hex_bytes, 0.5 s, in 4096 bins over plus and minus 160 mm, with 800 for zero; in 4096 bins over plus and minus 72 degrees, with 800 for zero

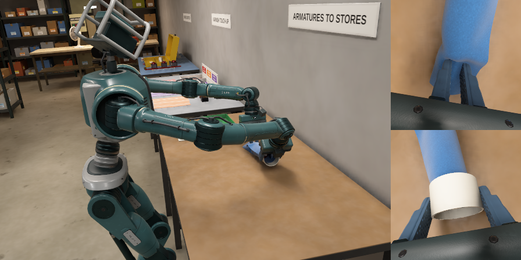R 258 583 1174, -7 79 60, 99 -1 13, 65. L 223 586 1345, 3 98 -21, -99 0 -16, 14. Base. Camera 633, -2 36 93, 100 6 0

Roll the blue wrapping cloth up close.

8167FF80E82A8047D773A800800800800800800DFE800800800
